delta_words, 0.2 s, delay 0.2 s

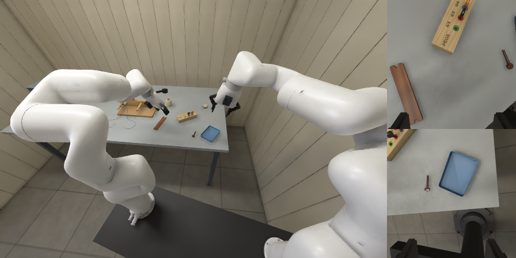R 142 429 533, -20 98 9, 94 22 -26, 70. L -201 527 656, 34 93 16, 74 -15 -65, 83. Camera 706, 0 73 68, 100 0 0

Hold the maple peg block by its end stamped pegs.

R left 40 down 32 away 48 tipnear 4 cw 29 tipleft 9 close 26 L right 41 down 44 away 52 tipaway 11 cw 15 tipright 7
